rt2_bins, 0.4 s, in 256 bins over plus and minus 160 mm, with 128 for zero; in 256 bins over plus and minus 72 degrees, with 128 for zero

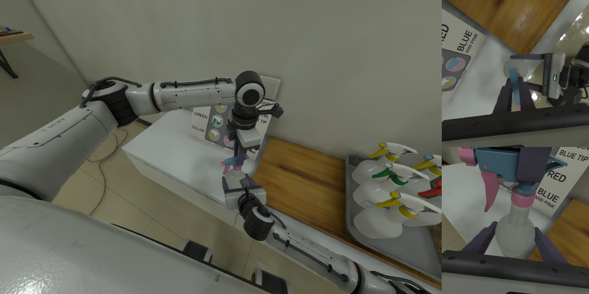R 464 69 445, 73 39 -56, 46 -89 -1, 88. L 460 67 583, 1 0 -100, -82 -57 -1, 15. Base. Camera 145 25 998, 63 21 -74, 32 -95 0

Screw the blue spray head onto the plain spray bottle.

0 128 128 128 128 128 128 92 128 128 128 128 128 44 255 128 128 128
